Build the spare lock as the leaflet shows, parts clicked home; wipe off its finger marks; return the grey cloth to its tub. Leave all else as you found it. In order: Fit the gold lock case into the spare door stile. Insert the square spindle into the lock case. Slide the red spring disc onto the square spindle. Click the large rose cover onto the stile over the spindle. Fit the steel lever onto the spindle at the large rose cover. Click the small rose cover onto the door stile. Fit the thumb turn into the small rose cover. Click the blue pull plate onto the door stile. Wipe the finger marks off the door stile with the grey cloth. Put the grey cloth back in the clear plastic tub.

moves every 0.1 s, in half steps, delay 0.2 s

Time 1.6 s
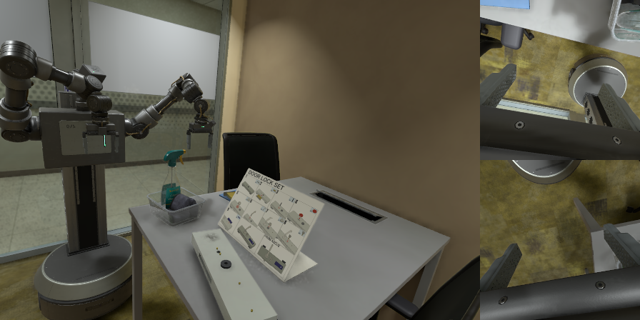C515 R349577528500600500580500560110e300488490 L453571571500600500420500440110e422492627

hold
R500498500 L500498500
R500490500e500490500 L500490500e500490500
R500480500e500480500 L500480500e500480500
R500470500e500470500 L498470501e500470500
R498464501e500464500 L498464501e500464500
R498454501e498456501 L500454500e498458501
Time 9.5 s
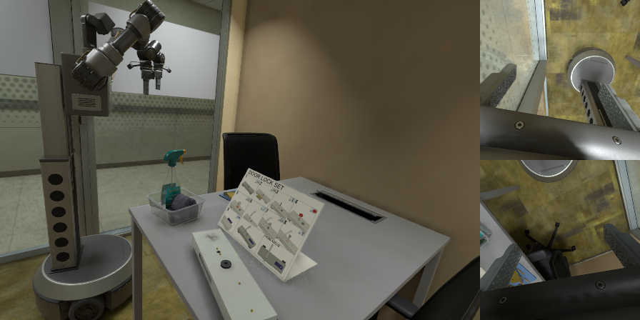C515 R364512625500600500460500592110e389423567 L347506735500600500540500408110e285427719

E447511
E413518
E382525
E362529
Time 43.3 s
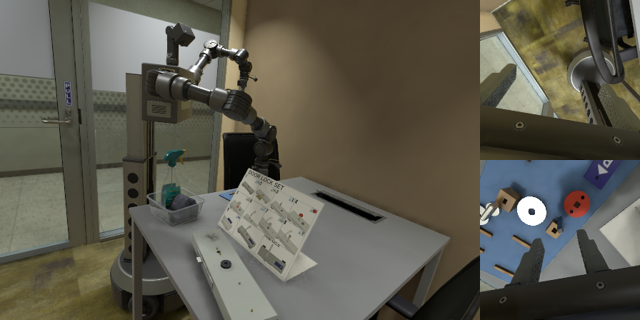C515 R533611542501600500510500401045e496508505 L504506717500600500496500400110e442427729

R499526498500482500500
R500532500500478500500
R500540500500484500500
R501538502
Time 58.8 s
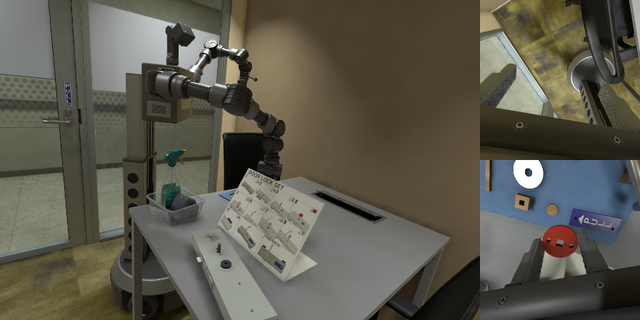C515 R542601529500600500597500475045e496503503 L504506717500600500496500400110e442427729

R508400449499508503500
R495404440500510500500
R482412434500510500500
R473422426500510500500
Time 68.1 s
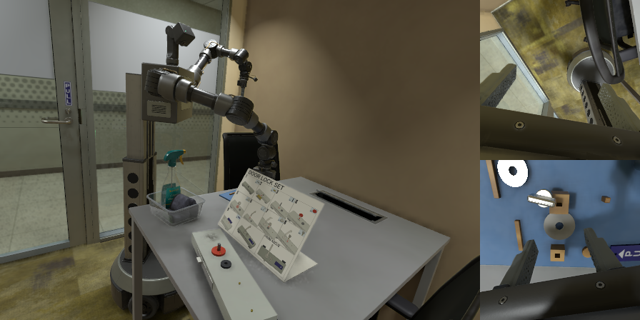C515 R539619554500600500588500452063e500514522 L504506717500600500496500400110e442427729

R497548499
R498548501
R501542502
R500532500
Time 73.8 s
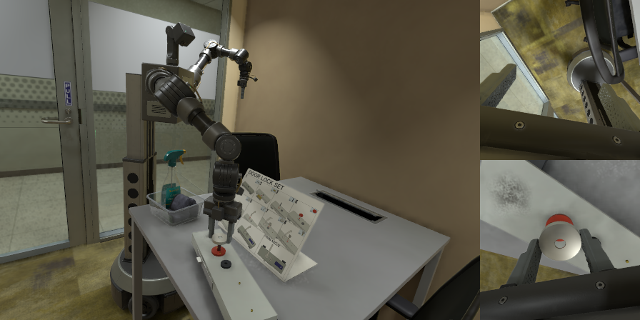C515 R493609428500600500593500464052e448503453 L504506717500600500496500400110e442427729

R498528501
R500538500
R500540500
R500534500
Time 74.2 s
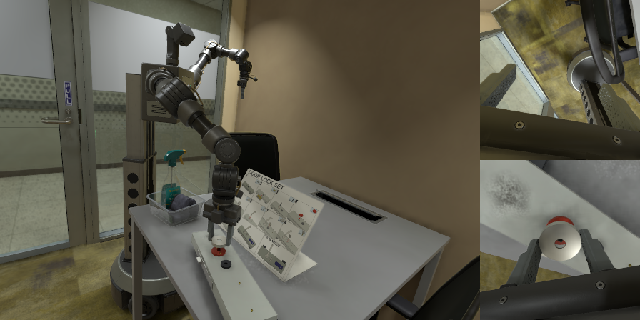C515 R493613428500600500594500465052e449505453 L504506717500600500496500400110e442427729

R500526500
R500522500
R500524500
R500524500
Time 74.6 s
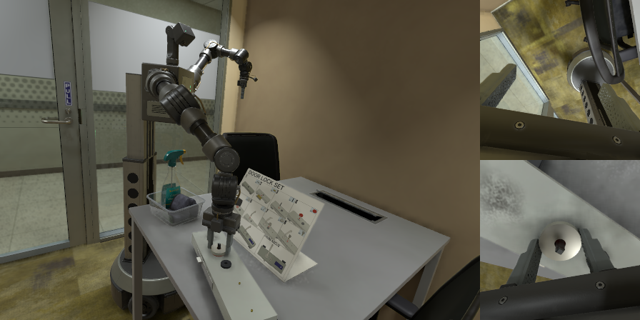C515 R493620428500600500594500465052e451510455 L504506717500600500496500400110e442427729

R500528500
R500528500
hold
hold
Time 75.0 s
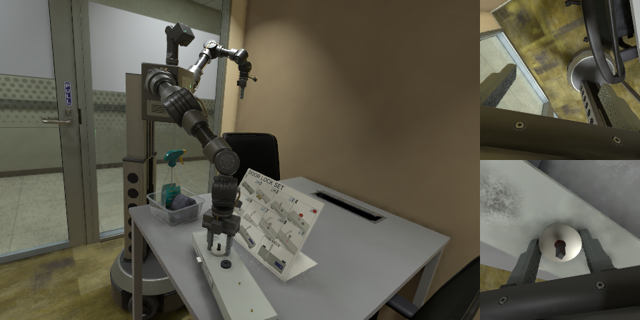C515 R493621428500600500594500465052e453512457 L504506718500600500496500400110e442427729

R499518498
R499508498
R500502500
R500496500
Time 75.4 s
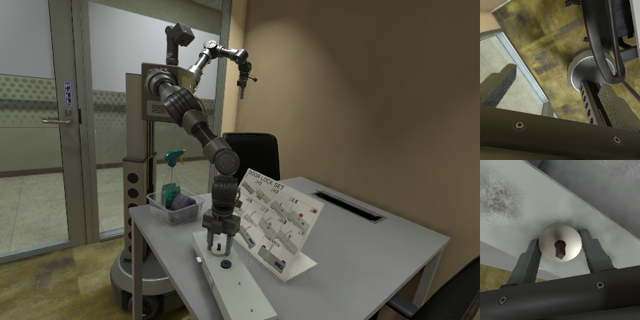C515 R493621428500600500594500465052e453512457 L504506718500600500496500400110e442427729

hold
hold
hold
R500496500500500500511
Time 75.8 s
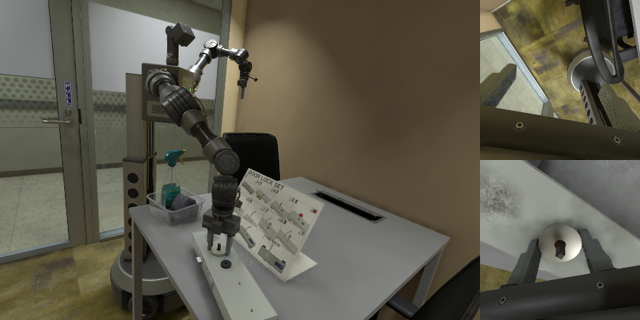C515 R493621428500600500594500465052e452511456 L504506717500600500496500400110e442427728

hold
hold
hold
R500492500
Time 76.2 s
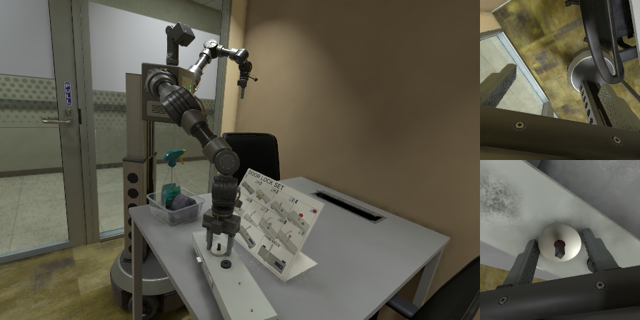C515 R493621428500600500594500465063e452511456 L504506717500600500496500400110e442427728

R500482500
R500460500
R503438505
R516424516500500500482
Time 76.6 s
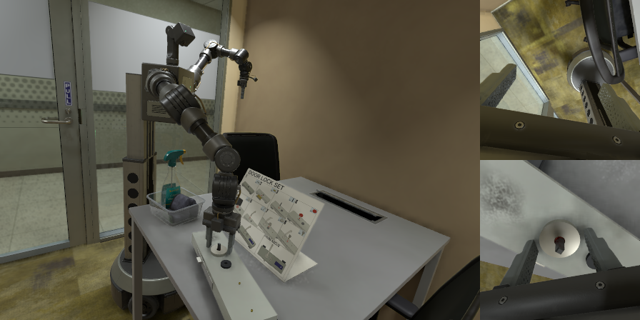C515 R493618428500600500594500465063e452510455 L504506717500600500496500400110e442427729

R536422534
R554428549
R566436561500498500500
R565442568500496500500
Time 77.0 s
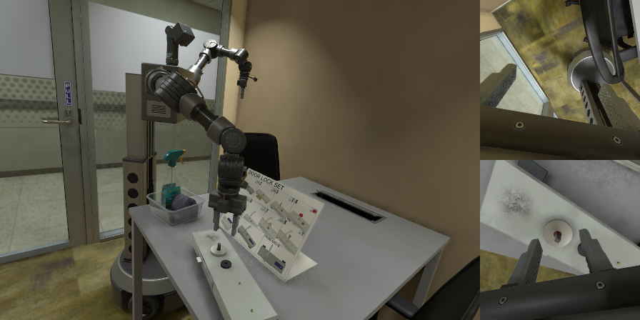C515 R498603433500600500594500465045e449501453 L504506717500600500496500400110e442427729

R565442571500496500500
R563444572501496502500
R561446573501496502500e550466531
R560446576500496500500
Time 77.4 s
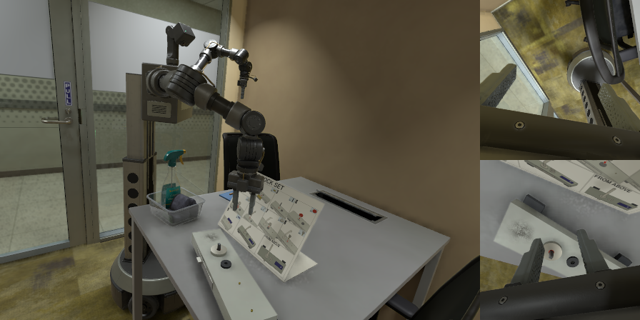C515 R511591447501600500594499467045e456495456 L504506717500600500496500400110e442427728

R560446576500496500500
R560446576
R559446574500496500500
R559452577
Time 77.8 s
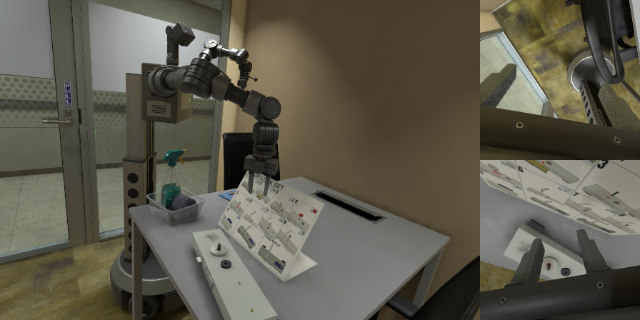C515 R524579462500600500595500470045e466488463 L504506717500600500496500400110e442427729

R561456580500496500500
R558466580
R550476575
R540486560500498500500
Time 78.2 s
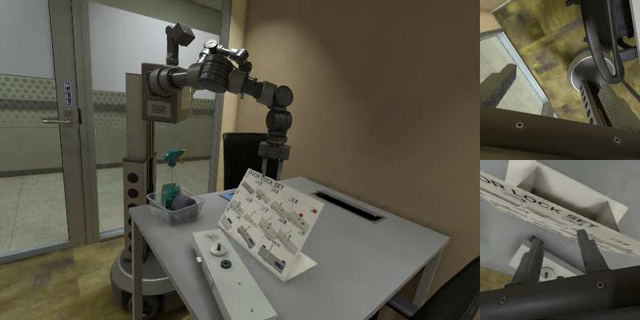C515 R536569478500600500596500472045e476483473 L504506717500600500496500400110e442427729

R527492542
R514496524
hold
hold
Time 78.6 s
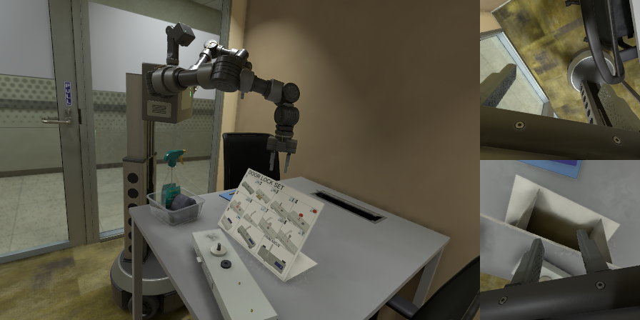C515 R544567490500600500596500473045e485481483 L504506717500600500496500400110e442427729

hold
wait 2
B500500501
B500500509
B500500524
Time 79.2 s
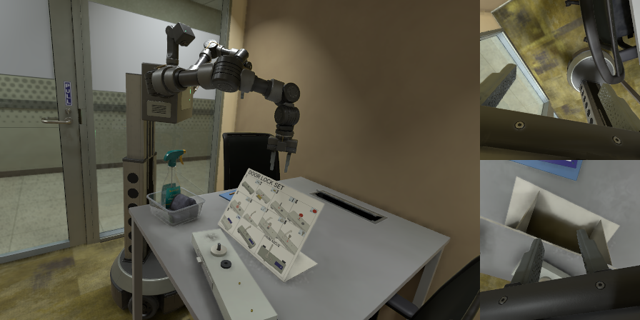C515 R544567490500600500596500473045e485481484 L504506717500600500496500400110e442427729

R500500504 L499500503 B500500542
R502498508 L497502506 B500500556
B500500566
L496502506 B500500570
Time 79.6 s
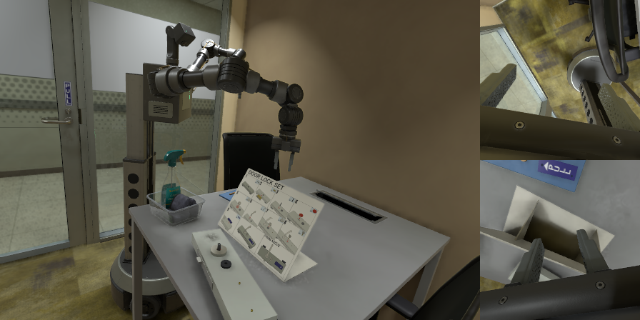C515 R551567499500600500598500479045e492481490 L497506723500600500502500400110e434427731

B500500569
R499500498 B500500562
B500500552
R499500496 B500500537
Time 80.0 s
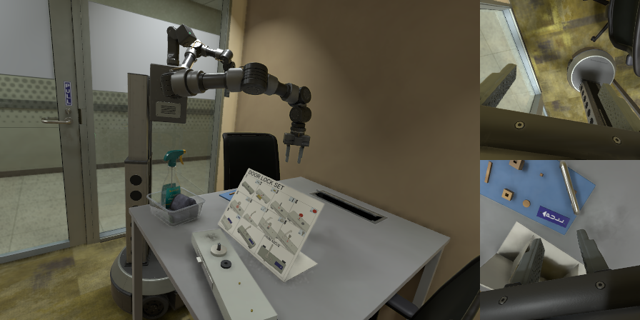C515 R568567533500600500600500498045e513481512 L472506742500600500522500402110e408427737

L504498497 B500500520
hold
R501502494 L505498495
hold
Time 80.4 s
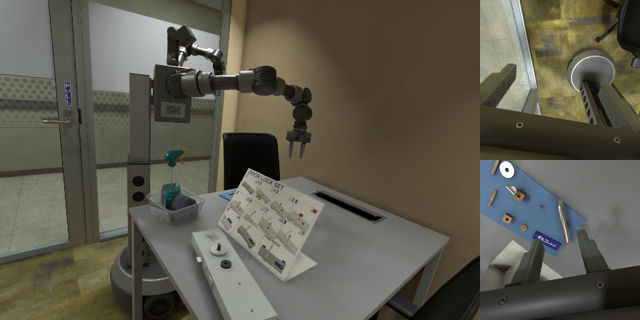C515 R575566554500600499599500510045e523481527 L455506750500600500533500406110e393427738

hold
hold
hold
hold
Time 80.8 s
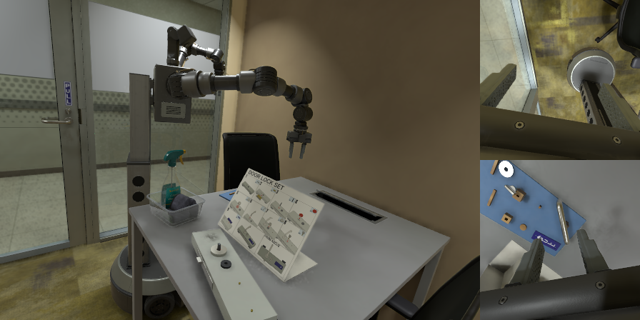C515 R575567552500600500600500510045e523481526 L456506749500600500533500406110e393427738

hold
R500502498500500500488
R500514498
R500530500
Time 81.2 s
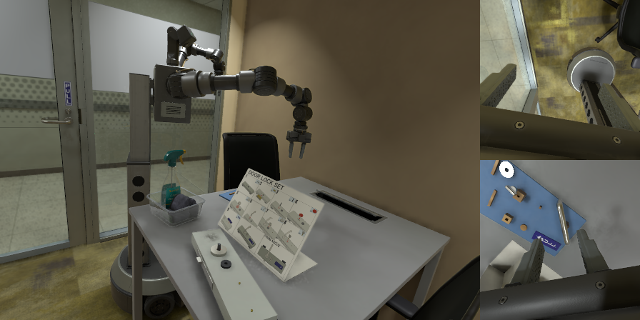C515 R575567553500600500600500510045e523481526 L456506750500600500533500406110e393427738

R500558498
R500580498
R499602496500502500500
R501612496
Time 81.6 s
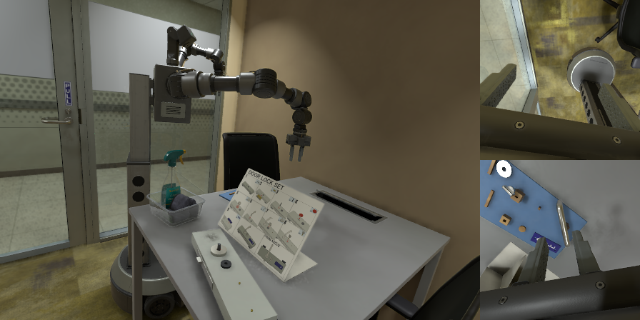C515 R575573553500600500600500510033e523485526 L456506750500600500533500406110e394427738

R499616494500502500500
R499614496
R499608496502502500500
R500598498
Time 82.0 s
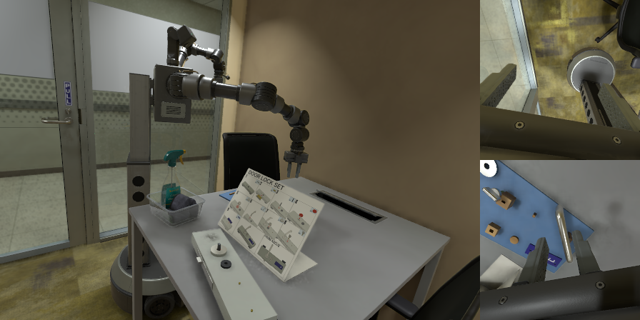C515 R575595552500600499600500509033e524499530 L456506749500600500533500406110e393427738

R499582496
R500566498
R500552500
R500544502
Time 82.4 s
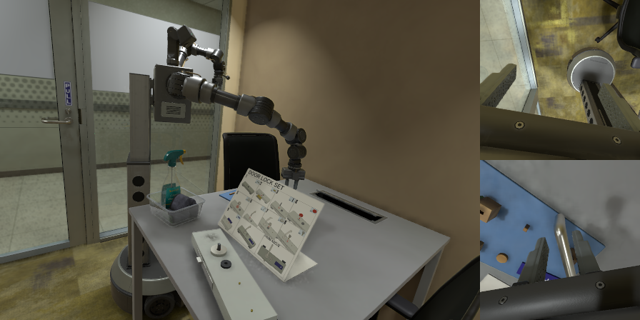C515 R575616551499600500600501508033e524514537 L456506750500600500533500406110e393427738

R500536500
R500528500
R502514500
R500506500
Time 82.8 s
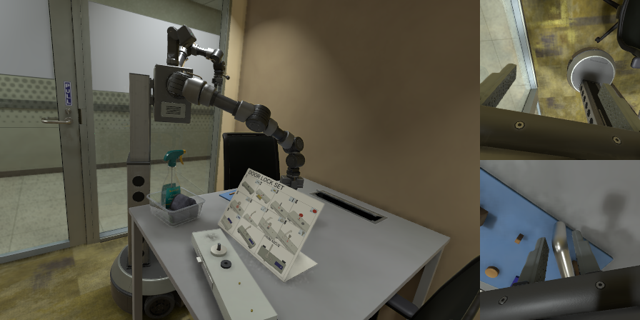C515 R575625551499600500600500508033e522523543 L456506750500600500533500406110e393427738

hold
hold
R500498500500500500467
hold
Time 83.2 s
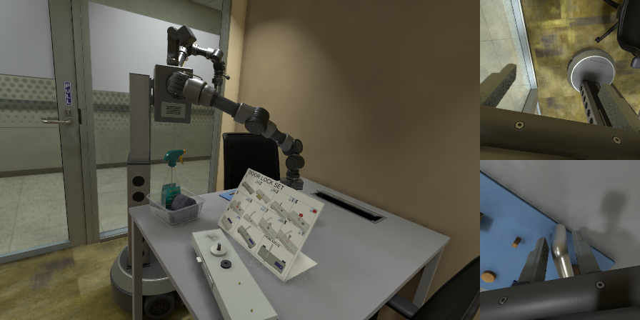C515 R575627551500600500600500508033e521525544 L456506750500600500533500406110e393427738

hold
R500500500
R500498500
R500490500
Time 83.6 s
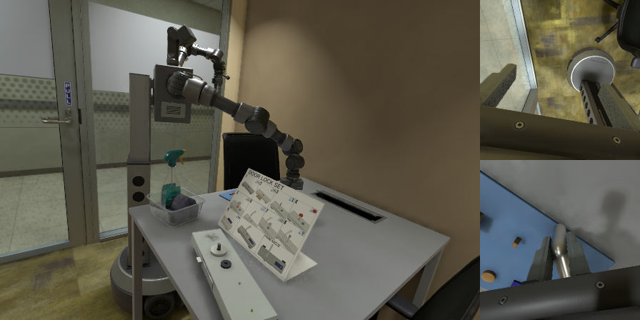C515 R575627551500600500600500508019e521525544 L456506750500600500533500406110e393427738

R500478500
R500462500
R500450500
R500432498
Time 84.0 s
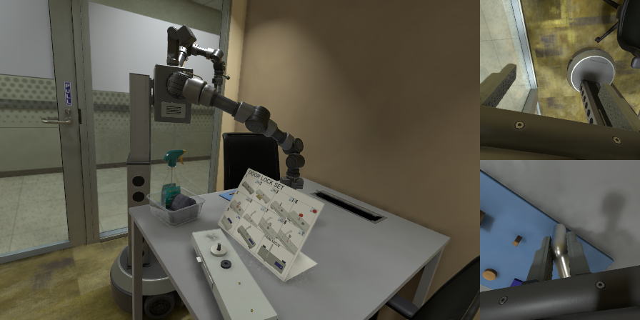C515 R575625551500600500600500508019e522523542 L456506750500600500533500406110e393427738

R498420498
R498404500
R498394500
R500390500
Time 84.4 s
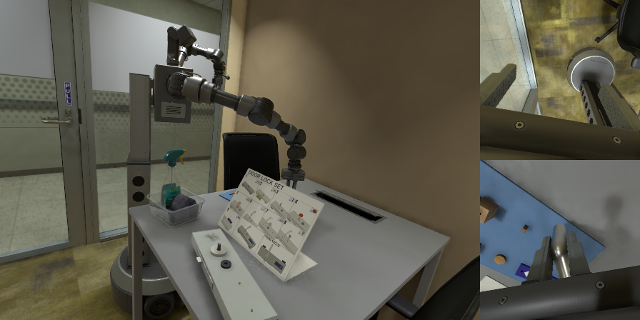C515 R575612551500600500600500508019e524511534 L456506750500600500533500406110e394427738

R500390500
R500388500
R498390500
R498394500
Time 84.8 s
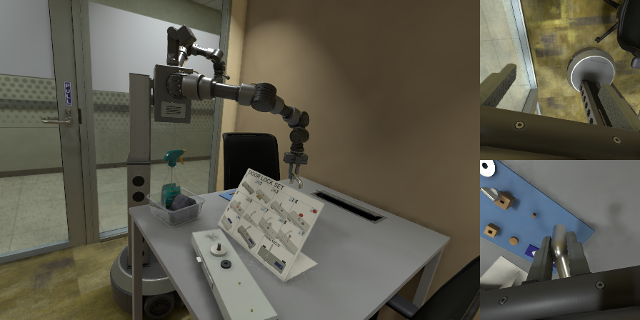C515 R575591551500600501600500508019e524496527 L456506750500600500533500406110e394427738

R500398500e492430499
R500410500e493438505
R500424500e493448507
R500448500e492464503
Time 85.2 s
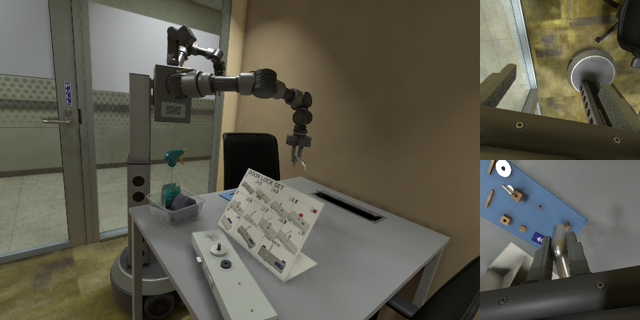C515 R575569551500600501600500508019e522482524 L456506750500600500533500406110e394427738

R500466500e494474503
R500484500
hold
hold
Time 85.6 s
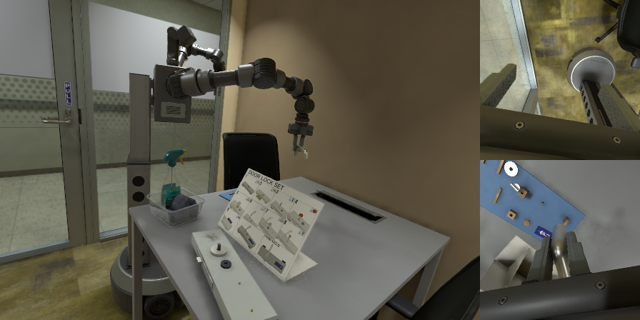C515 R575557551500600501600500508019e521474525 L456506750500600500533500406110e394427738

hold
R500498500 B500500499
B500500491
B500500476
R499500496 L502500498 B500500457
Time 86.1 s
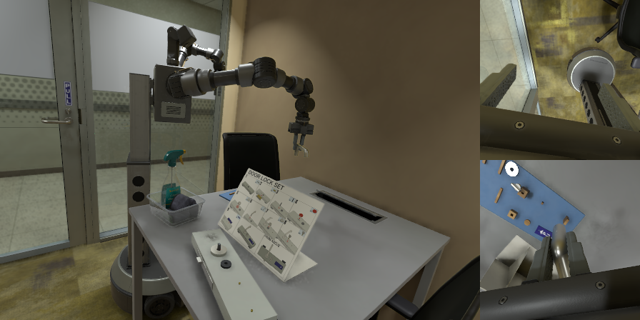C515 R575556551500600501600500508019e521473525 L456506750500600500533500406110e394427738

B500500443
R500502490 L505496493 B500500434
B500500430
L499498498 B500500431
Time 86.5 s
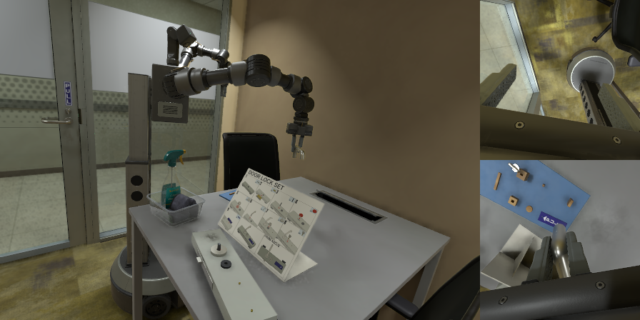C515 R568556532500600500600500497019e512473512 L471506743500600500523500403110e408427737

B500500437
R497496503497502499500 B500500448
R500496504 L497502504 B500500463
B500500480
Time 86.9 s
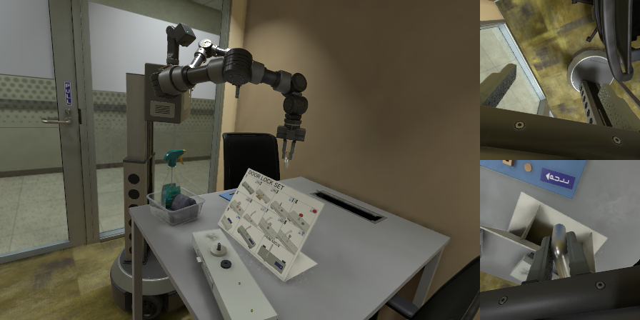C515 R550556498500600501597500478019e491473490 L497506723500600500503500400110e434427731

R501498506
R501498506498498501500 L497500506
hold
hold
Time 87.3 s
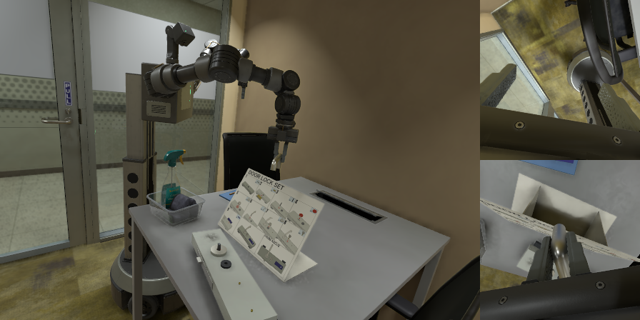C515 R542556487500600500595500470019e482473484 L505506715500600500496500400110e443427728

L499500498
hold
hold
hold
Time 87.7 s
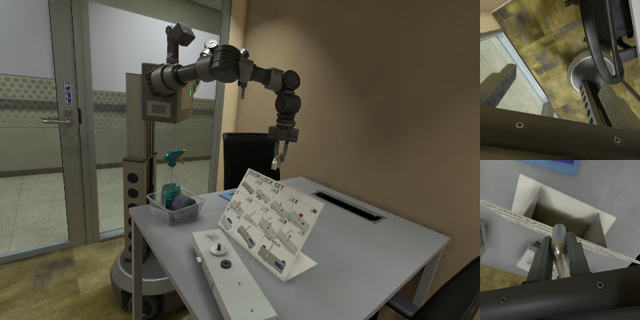C515 R543556488500600500596500471019e483473484 L505506717500600500496500400110e443427728

R498498501
R492498491500502500500
R485498479500506500500
R476498468500518500500
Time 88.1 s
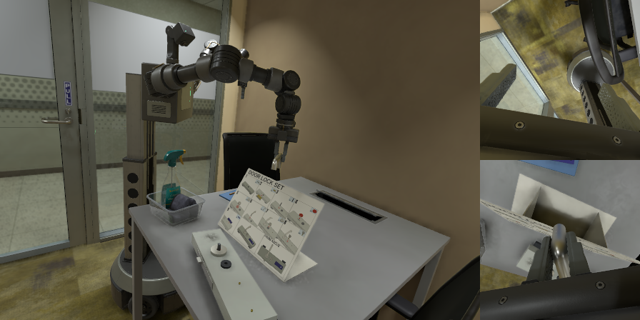C515 R543556488500600500596500471019e483473484 L505506717500600500496500400110e443427728

R471500462500530500500
R468502458500544500500e472496468
R467504459500556500500e472498468
R469506463498566501500e470502469
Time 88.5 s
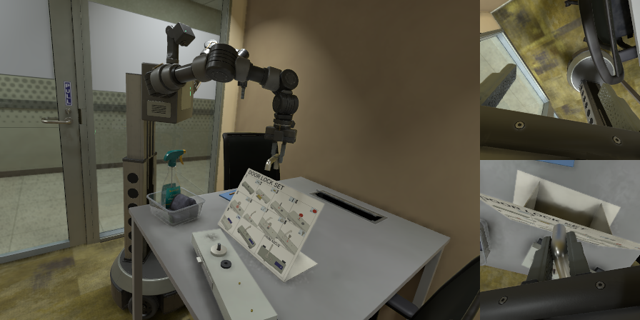C515 R539556482500600500591500460019e479473479 L505506716500600500496500400110e443427728

R470508464498572501500
R473508465500574500500
R471512466500572500500e472506472
R471514466500572500500e473506474
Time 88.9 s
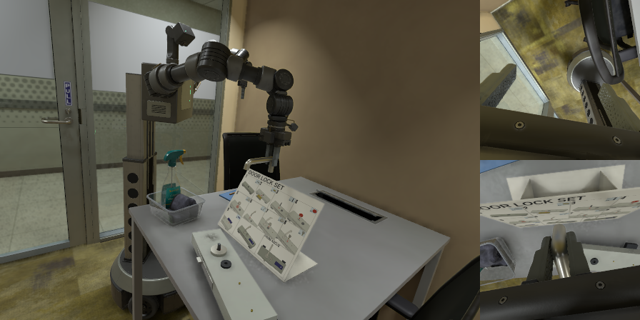C515 R532557474500600500565500424019e473474472 L505506717500600500496500400110e443427728

R469514467500574500500e473512474
R470516469500574500500e473518474
R470518469498574501500
R470520469498574501500
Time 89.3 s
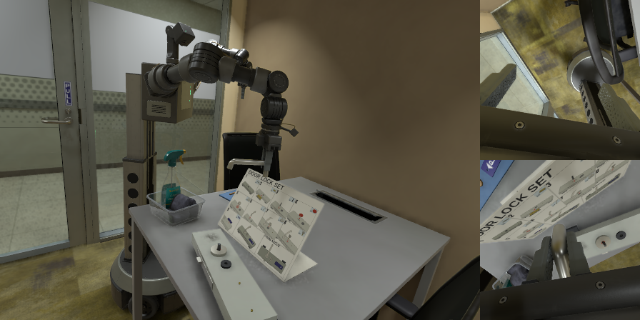C515 R527560467500600500518500402019e467476467 L505506716500600500496500400110e443427728

R469520467500574500500e472514477
R470520469500572500500e472506479
R470520469500574500500e472512479
R470520469500574500500e474520480
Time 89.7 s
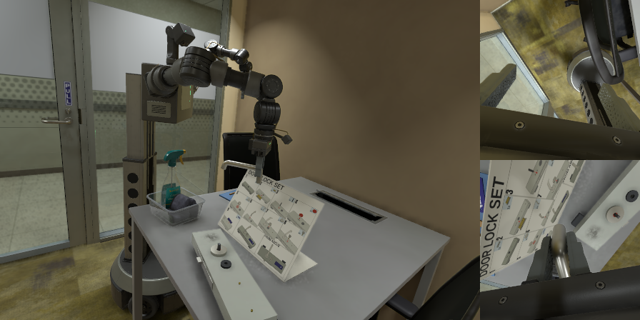C515 R520564460500600500465500406019e462480461 L505506716500600500496500400110e443427728

R472522468500574500500e475520482
R470524469500572500500e476518484
R470524469500574500500
R473522470500574500500
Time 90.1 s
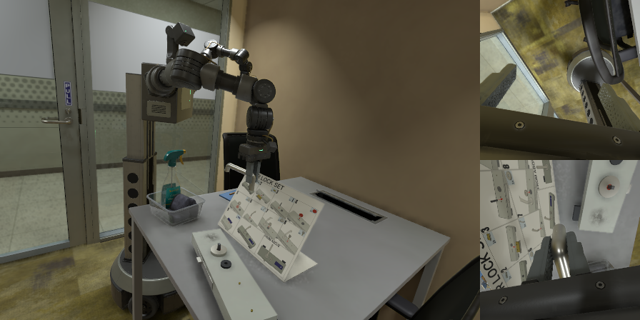C515 R514569454500600500423500437019e456483457 L505506716500600500496500400110e443427728

R473524470500574500500
R474524471500572500500
R474526471502574499500
R474528471502574499500
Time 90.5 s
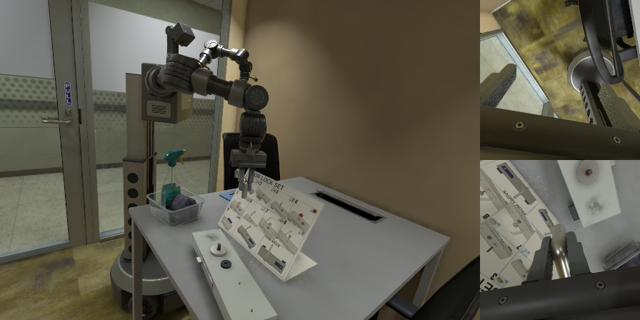C515 R509574447500600499401500484019e451488454 L505506716500600500496500400110e443427728

R474528471500574500500
R474528471500572500500
R474528471500574500500e483512491
R474530471502572499500
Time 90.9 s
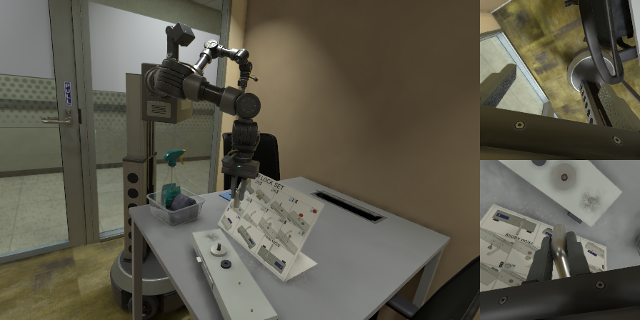C515 R503580441500600500407500537019e447492452 L505506716500600500496500400110e443427728

R474532471502570499500
R470538469500562500500
R472542468500550500500
R477550472500530500500
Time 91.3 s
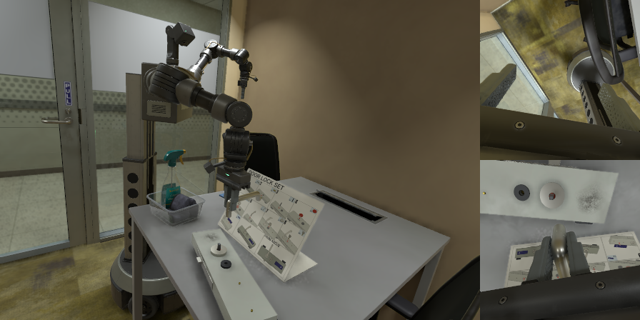C515 R498587435500600500438500578019e443495450 L505506716500600500496500400110e443427728

R482554478500514500500
R491550489
R498536497
R501518502
